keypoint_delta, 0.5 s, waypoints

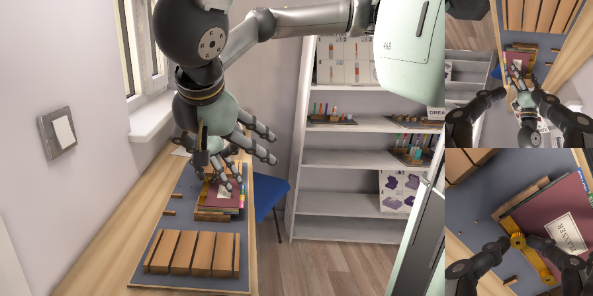R -45 381 693, 0 100 0, 83 0 -56, 18, tips 0 -19 145, 23 96 134, 0 16 146, -23 94 137. L -19 183 430, 6 82 57, -100 0 10, 30, tips 0 25 145, 23 -103 129, 0 -23 146, -23 -102 129. Base. Camera 455, 0 38 92, 100 0 0

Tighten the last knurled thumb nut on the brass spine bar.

R500500501494501459507501541t500499500i500503497m500502500r500506495 L500500500495500500504500499t500500500i500500500m500500500r500500500 B500500500
